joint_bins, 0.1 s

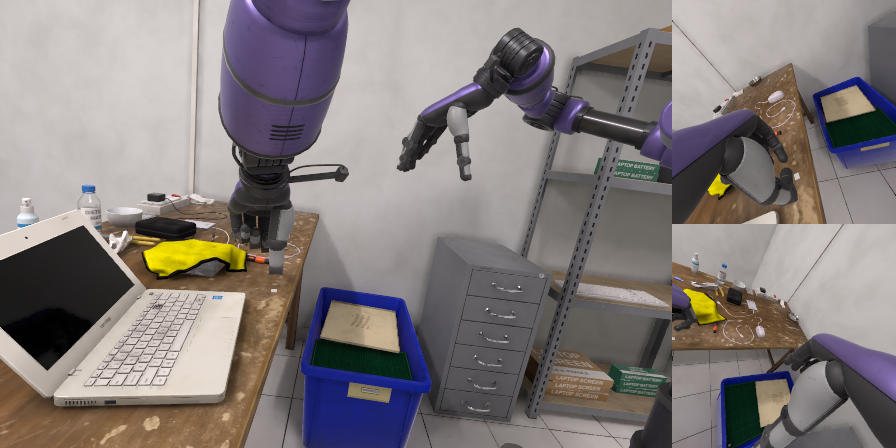R joints 109 11 -82 108 69 -99 93, 660 67 332, 0 0 -100, 100 0 0, 168, tips 26 -19 216, 37 182 218, 7 183 219, -22 184 213, -49 181 180. L joints -52 116 34 102 110 -23 -6, 770 506 61, -1 -11 -99, -89 46 -4, 2, tips 29 -61 196, 32 -103 198, 10 -76 130, -17 -71 115, -37 -68 104. Torso joints 397. Camera 172 932 350, 68 -70 -22, -69 -71 13

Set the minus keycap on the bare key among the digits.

128 128 128 128 128 128 128 255 128 128 128 128 128 128 128 128 128 128 128 128 128 128 128 126 129 128 128 128 130 128 2 128 128 128 128 128 128 128 128 128 128 128 128 128 128 128 128
